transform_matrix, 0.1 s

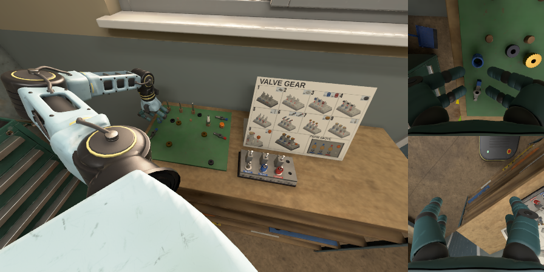R 376 -262 305, 0 0 -100, 0 100 0, 112, tips 19 -66 131, 19 66 131, -19 66 131, -19 -66 131. L 255 629 43, 0 0 -100, 66 -75 0, 31, tips 19 24 109, 19 -23 109, -19 -23 109, -19 24 109. Base. Head 51 50. Camera 100 61 565, 40 50 -77, 78 -63 0
right matrix: -1.000 0.000 -0.002 0.376 0.000 1.000 0.000 -0.262 0.002 0.000 -1.000 0.305; gripper: 0.112; thumb: 0.019 -0.066 0.131; index: 0.019 0.066 0.131; middle: -0.019 0.066 0.131; ring: -0.019 -0.066 0.131
left matrix: 0.751 0.661 -0.004 0.255 0.661 -0.751 -0.001 0.629 -0.004 -0.002 -1.000 0.043; gripper: 0.031; thumb: 0.019 0.024 0.109; index: 0.019 -0.023 0.109; middle: -0.019 -0.023 0.109; ring: -0.019 0.024 0.109
base: 0.000 0.000 0.000
head: 0.889 0.875

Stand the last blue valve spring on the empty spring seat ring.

right matrix: -1.000 0.000 -0.002 0.376 0.000 1.000 0.001 -0.262 0.002 0.001 -1.000 0.305
left matrix: 0.750 0.661 -0.004 0.257 0.661 -0.750 -0.001 0.628 -0.003 -0.002 -1.000 0.039; index: 0.019 -0.024 0.109; ring: -0.019 0.023 0.109
